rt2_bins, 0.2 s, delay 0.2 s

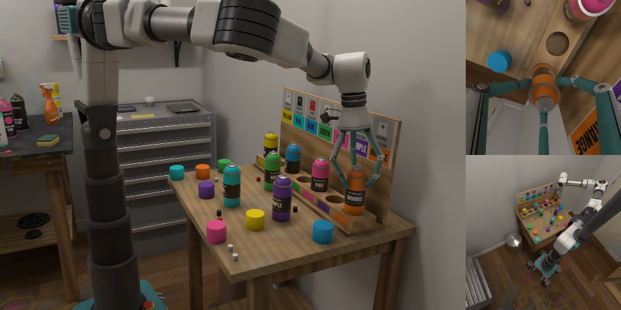R 496 -572 981, 6 -13 -99, 96 -28 10, 46, tips 0 -29 199, 27 15 199, -24 15 199. Base. Camera -274 -1114 1364, 54 78 -33, 82 -57 1

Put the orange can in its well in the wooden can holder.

0 128 128 126 128 128 128 210 128 128 128 128 128 128 128 128 128 128 128 128
